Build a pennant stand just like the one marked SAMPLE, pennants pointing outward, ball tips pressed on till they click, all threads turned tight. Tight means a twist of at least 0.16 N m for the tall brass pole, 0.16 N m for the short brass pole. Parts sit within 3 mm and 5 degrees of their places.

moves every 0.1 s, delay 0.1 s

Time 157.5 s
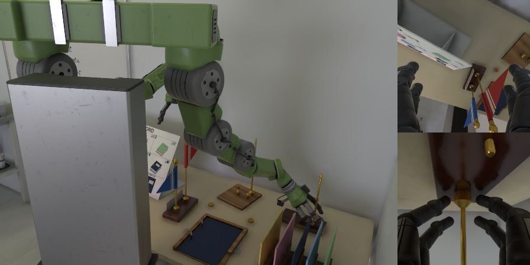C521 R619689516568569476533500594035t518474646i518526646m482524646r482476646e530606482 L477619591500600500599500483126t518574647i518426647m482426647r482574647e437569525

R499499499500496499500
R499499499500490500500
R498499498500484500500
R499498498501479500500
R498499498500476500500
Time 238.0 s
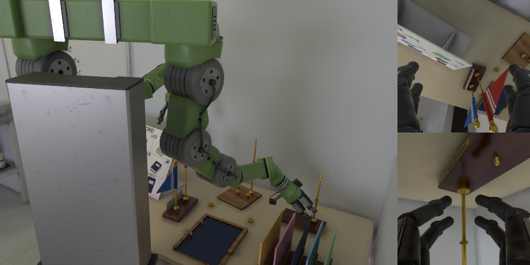C521 R609679516572570499500501600034t518476646i518525647m482525646r482476647e514610464 L477619591500600500599500483126t518574647i518426647m482426647r482574647e437568525

hold
hold
hold
R498498499t500493502i500507502m500507502r500493502
Rt500480504i500523504m500523504r500477504
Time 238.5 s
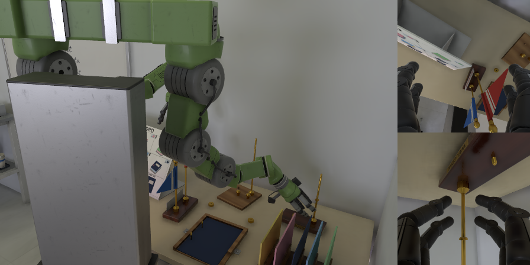C521 R609679517572570499501501600034t518476646i518525647m482525646r482476647e513610464 L477619591500600500599500483126t518574647i518426647m482426647r482574647e437568525

Rt500464503i500539502m500535503r500461502
Rt500462499i500538498m500541498r500462498
Rt500471497i500529496m500530496r500471496
hold
Rt500493498
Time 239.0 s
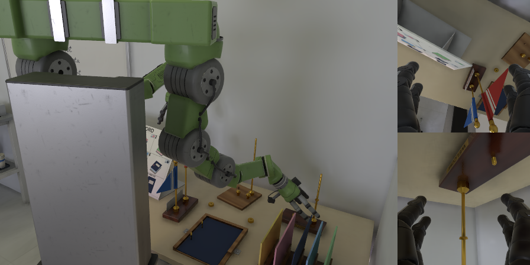C521 R608679517572570499500501600119t518432648i518568648m482568648r482433648e513610464 L477619591500600500599500483126t518574647i518426647m482426647r482574647e437568525

hold
R497498500t500505500i500497500m500498500r500502500
R491498503500501500500t500513500i500491500m500492500r500508500
R481497508499502501500i500488500m500488500r500511500
R466495516498504502500t500509499i500490499m500489499r500510499
